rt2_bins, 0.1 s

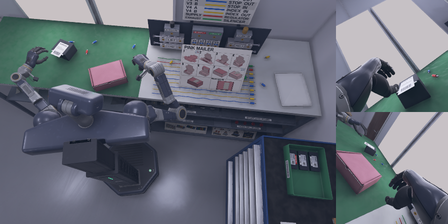R 473 -217 1022, 31 22 -93, 76 53 38, 29, tips 15 25 125, 21 69 125, 4 69 125, -12 70 121, -28 72 109. L 667 394 990, 70 -45 -56, -47 30 -83, 29, tips 15 -25 124, 21 -69 125, 4 -69 125, -12 -70 122, -28 -72 109. Base. Camera -324 -330 2140, 38 -3 -92, -12 -99 -1

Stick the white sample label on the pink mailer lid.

0 128 128 128 128 128 128 177 128 128 128 128 128 128 128 128 128 128 128 128 128 128 128 132 125 115 125 123 128 175 128 128 128 128 128 128 128 128 128 128 128 128 128 128 128 128 128 128
